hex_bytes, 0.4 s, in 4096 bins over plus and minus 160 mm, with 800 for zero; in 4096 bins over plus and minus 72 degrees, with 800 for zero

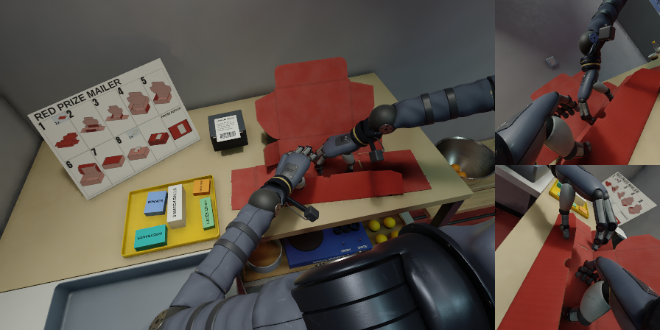R 165 722 584, 0 100 1, -98 0 21, 60, tips 18 8 124, 20 84 125, 4 83 125, -13 84 122, -28 86 109. L 83 664 542, 32 80 51, -43 60 -68, 62, tips 15 -9 124, 21 -85 126, 4 -86 125, -13 -86 122, -27 -88 110. Base. Camera 739, -10 75 66, 99 13 0

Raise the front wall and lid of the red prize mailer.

8008008008008008008597F87E77FD8008008008008008008008008008008008009B69305C47EF8027F66DB81A81A7FB800800800800800800800800800800800800800800800
